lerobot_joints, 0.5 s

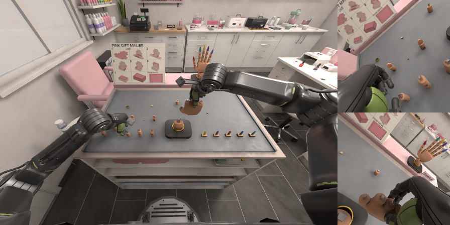R joints 92 40 -85 108 -121 82 -110, 528 -134 173, 0 -1 -100, 100 -1 0, 22, tips 15 26 124, 25 63 126, 7 63 125, -10 42 56, -22 41 51. L joints 33 47 -35 128 34 -91 48, 445 213 68, 0 0 -100, -100 2 0, 11, tips 17 -28 107, 18 -65 108, 6 -43 74, -10 -40 66, -21 -39 59. Torso joints 412. Base. Head -1 46. Camera 104 -1 543, 70 -1 -72, -2 -100 0
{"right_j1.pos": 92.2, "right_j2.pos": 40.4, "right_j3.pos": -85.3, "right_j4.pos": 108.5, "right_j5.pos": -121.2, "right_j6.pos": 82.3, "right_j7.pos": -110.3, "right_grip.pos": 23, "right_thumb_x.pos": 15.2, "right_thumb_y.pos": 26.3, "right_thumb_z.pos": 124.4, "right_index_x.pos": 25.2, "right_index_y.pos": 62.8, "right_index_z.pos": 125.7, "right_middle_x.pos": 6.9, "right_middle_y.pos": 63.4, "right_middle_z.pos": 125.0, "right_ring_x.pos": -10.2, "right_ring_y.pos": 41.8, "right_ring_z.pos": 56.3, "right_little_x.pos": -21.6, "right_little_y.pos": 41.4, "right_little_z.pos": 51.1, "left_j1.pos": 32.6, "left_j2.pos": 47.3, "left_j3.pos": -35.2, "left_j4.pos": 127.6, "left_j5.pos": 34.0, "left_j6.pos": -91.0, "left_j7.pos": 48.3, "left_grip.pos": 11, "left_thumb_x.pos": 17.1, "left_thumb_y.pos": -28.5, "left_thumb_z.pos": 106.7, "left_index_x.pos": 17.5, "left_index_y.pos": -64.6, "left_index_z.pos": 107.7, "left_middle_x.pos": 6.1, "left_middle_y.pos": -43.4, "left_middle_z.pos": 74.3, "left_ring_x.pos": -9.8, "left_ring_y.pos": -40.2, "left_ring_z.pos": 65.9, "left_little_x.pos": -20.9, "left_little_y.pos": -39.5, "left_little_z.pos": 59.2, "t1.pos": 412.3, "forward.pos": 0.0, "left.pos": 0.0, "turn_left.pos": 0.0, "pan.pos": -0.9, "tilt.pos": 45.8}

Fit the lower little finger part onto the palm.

{"right_j1.pos": 95.2, "right_j2.pos": 30.3, "right_j3.pos": -84.0, "right_j4.pos": 113.1, "right_j5.pos": -119.3, "right_j6.pos": 91.4, "right_j7.pos": -99.0, "right_grip.pos": 7, "right_thumb_x.pos": 20.2, "right_thumb_y.pos": 61.3, "right_thumb_z.pos": 110.4, "right_index_x.pos": 21.2, "right_index_y.pos": 43.7, "right_index_z.pos": 118.6, "right_middle_x.pos": 5.4, "right_middle_y.pos": 45.8, "right_middle_z.pos": 116.9, "right_ring_x.pos": -10.2, "right_ring_y.pos": 42.8, "right_ring_z.pos": 55.3, "right_little_x.pos": -20.9, "right_little_y.pos": 40.6, "right_little_z.pos": 51.5, "left_j1.pos": 32.7, "left_j2.pos": 47.3, "left_j3.pos": -35.2, "left_j4.pos": 127.6, "left_j5.pos": 34.0, "left_j6.pos": -91.1, "left_j7.pos": 48.3, "left_grip.pos": 11, "left_thumb_x.pos": 17.1, "left_thumb_y.pos": -28.3, "left_thumb_z.pos": 106.2, "left_index_x.pos": 17.3, "left_index_y.pos": -64.1, "left_index_z.pos": 107.2, "left_middle_x.pos": 6.5, "left_middle_y.pos": -43.5, "left_middle_z.pos": 74.3, "left_ring_x.pos": -9.9, "left_ring_y.pos": -39.5, "left_ring_z.pos": 66.1, "left_little_x.pos": -20.7, "left_little_y.pos": -39.5, "left_little_z.pos": 59.3, "t1.pos": 412.4, "forward.pos": 0.1, "left.pos": -0.1, "turn_left.pos": 0.0, "pan.pos": -1.1, "tilt.pos": 45.8}
